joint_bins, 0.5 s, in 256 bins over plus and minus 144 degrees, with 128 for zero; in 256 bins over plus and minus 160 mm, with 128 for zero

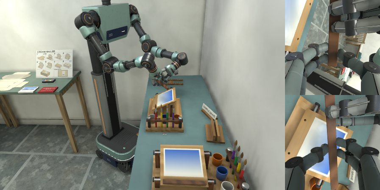R joints 22 -7 87 26 -103 -54, 540 -67 209, 5 53 -85, 42 76 50, 9, tips 0 -13 145, 12 13 146, -12 12 146. L joints 35 -9 51 49 -108 74, 493 -27 204, -42 -76 -50, -25 -43 87, 12, tips 0 16 145, 12 -14 147, -12 -14 146. Torso joints 865. Base. Camera 1153 -1072 767, -54 69 -48, 81 58 -6

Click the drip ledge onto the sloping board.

128 128 128 128 128 128 0 128 128 128 128 128 128 128 128 128 128 128 128 128 128 128 46 128 133 128 128 121 128 128 122 128 128 128 128 128
